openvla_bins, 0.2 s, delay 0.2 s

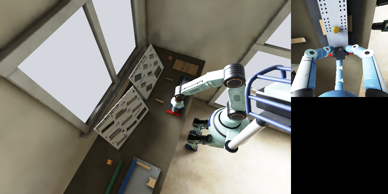R 253 89 1269, 4 47 88, 47 77 -43, 37, tips 0 -25 147, 23 14 147, -23 13 147. Base. Camera 1238, -3 -47 -88

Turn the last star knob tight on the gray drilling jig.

128 128 128 128 132 135 31 128 143 120 109 117 117 148 117 117 128 128 128
